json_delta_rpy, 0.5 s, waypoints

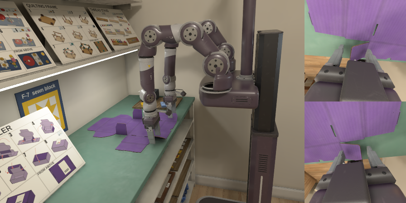R 358 -116 31, -6 8 -100, 1 -100 -8, 70. L 355 200 31, -5 -9 -99, 1 -100 9, 70. Base. Camera -45 1172 561, 36 -88 -31, -93 -36 -8

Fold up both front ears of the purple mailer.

{"right": {"position": {"x": -1.2, "y": 0.7, "z": -16.7}, "rotation": {"roll": -0.1, "pitch": -0.3, "yaw": -0.1}}, "left": {"position": {"x": -0.9, "y": -1.4, "z": -17.0}, "rotation": {"roll": 0.3, "pitch": -0.3, "yaw": 0.0}}}
